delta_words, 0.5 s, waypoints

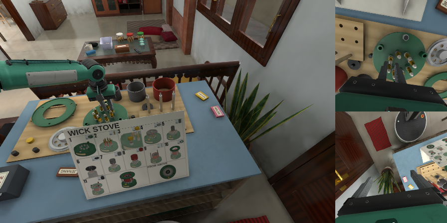R 426 135 255, 0 100 0, -100 0 0, 110. L -286 525 512, 0 100 2, -98 0 -19, 20. Base. Head 0 47. Camera 678, 0 73 68, 100 0 0

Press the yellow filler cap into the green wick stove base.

R left 1 tipaway 0 L left 84 up 11 near 21 tipaway 0 open 30 B500500500 E500500
